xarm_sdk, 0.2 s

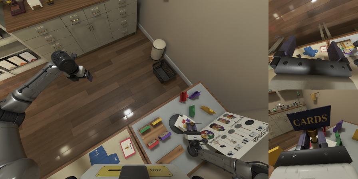R 224 -427 214, 100 0 7, 0 -100 0, 25. L 494 325 442, 0 0 -100, 0 -100 0, 94. Base. Camera 215 0 985, 35 0 -94, 0 -100 0
right.set_servo_cartesian([224.0, -427.2, 214.3, 2.1, -86.2, 178.0])
right.set_gripper_position(228)
left.set_servo_cartesian([493.9, 324.8, 442.4, 180.0, 0.0, 0.0])
left.set_gripper_position(850)
base.move(0.0, 0.0, 0.0)

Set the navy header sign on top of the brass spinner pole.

right.set_servo_cartesian([223.8, -427.0, 212.3, 2.9, -86.3, 177.2])
right.set_gripper_position(400)
left.set_servo_cartesian([493.8, 325.0, 442.6, 180.0, 0.0, 0.0])
base.move(-0.1, 0.2, 0.0)
